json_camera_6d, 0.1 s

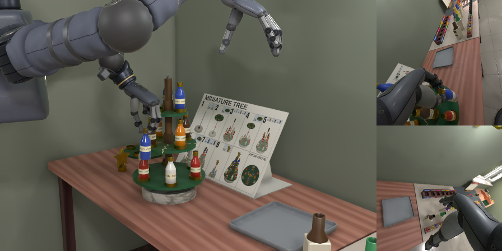R 138 -172 1083, 0 97 26, 100 3 -9, 96, tips 15 -12 123, 21 106 124, 4 106 125, -13 107 122, -28 104 102. L -126 9 1393, 0 97 26, -97 -7 23, 9, tips 16 -35 125, 24 -61 125, 6 -58 126, -10 -41 57, -21 -41 52. Base. Camera 1409, 0 -97 -26
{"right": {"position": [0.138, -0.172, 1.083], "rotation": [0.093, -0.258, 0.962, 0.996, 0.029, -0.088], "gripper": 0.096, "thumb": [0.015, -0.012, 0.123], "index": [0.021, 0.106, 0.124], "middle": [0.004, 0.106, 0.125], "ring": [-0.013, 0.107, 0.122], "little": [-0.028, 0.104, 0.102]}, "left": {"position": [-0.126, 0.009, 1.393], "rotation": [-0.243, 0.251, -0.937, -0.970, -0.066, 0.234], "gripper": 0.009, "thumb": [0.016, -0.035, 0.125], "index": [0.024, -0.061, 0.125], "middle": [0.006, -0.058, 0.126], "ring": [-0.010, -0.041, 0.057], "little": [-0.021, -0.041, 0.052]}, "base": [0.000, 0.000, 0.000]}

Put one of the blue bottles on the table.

{"right": {"position": [0.137, -0.172, 1.083], "rotation": [0.093, -0.258, 0.962, 0.996, 0.028, -0.088], "gripper": 0.096, "thumb": [0.015, -0.012, 0.123], "index": [0.021, 0.106, 0.124], "middle": [0.004, 0.106, 0.125], "ring": [-0.013, 0.107, 0.122], "little": [-0.028, 0.104, 0.102]}, "left": {"position": [-0.118, 0.077, 1.383], "rotation": [-0.243, 0.252, -0.937, -0.970, -0.062, 0.235], "gripper": 0.000, "thumb": [0.017, -0.050, 0.120], "index": [0.023, -0.054, 0.123], "middle": [0.006, -0.051, 0.123], "ring": [-0.010, -0.043, 0.056], "little": [-0.021, -0.042, 0.051]}, "base": [0.000, 0.000, 0.000]}
